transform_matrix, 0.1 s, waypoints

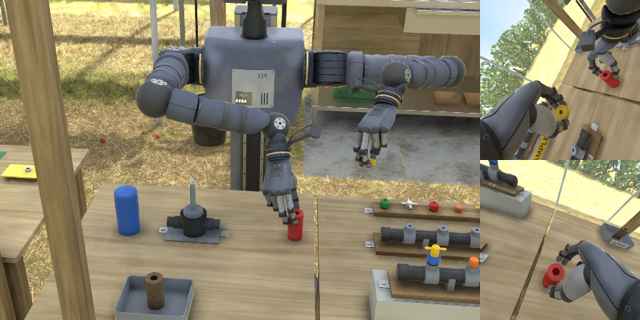R 487 117 75, 6 30 -95, 98 -21 0, 52, tips 15 14 125, 24 81 125, 6 81 126, -10 40 66, -22 39 60. L 459 294 217, 28 5 -96, -77 60 -19, 23, tips 15 -28 124, 24 -66 125, 6 -67 125, -10 -43 56, -22 -42 51. Base. Camera 1762 42 930, -87 -4 -49, -5 100 0
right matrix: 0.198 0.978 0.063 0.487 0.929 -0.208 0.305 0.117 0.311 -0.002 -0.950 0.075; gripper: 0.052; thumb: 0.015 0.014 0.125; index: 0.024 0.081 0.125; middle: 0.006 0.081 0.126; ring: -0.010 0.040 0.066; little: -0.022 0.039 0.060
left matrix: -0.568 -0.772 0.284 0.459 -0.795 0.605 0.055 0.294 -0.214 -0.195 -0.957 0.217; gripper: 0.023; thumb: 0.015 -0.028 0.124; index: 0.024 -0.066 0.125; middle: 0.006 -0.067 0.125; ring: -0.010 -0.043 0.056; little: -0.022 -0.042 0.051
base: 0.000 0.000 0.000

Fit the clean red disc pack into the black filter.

right matrix: 0.209 0.976 0.067 0.489 0.926 -0.219 0.306 0.123 0.314 -0.002 -0.950 0.057; gripper: 0.049; thumb: 0.015 0.013 0.124; index: 0.024 0.080 0.125; middle: 0.006 0.080 0.126; ring: -0.010 0.040 0.065; little: -0.021 0.039 0.059
left matrix: -0.566 -0.774 0.283 0.459 -0.796 0.602 0.055 0.293 -0.213 -0.194 -0.958 0.216; gripper: 0.009; thumb: 0.017 -0.049 0.117; index: 0.022 -0.056 0.122; middle: 0.006 -0.056 0.121; little: -0.021 -0.041 0.052
